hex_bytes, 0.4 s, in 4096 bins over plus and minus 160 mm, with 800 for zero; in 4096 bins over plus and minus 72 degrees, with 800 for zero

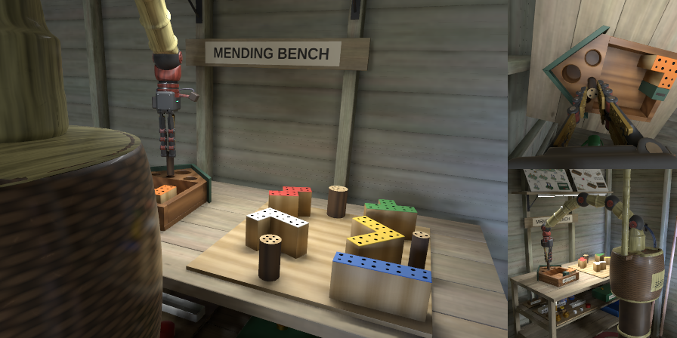R -255 246 1132, 0 100 -3, -8 -3 -100, 20. Base. Camera 1240, 1 26 97, 100 -3 0

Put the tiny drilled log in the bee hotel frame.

7F980099A8087FB800EA9800800800
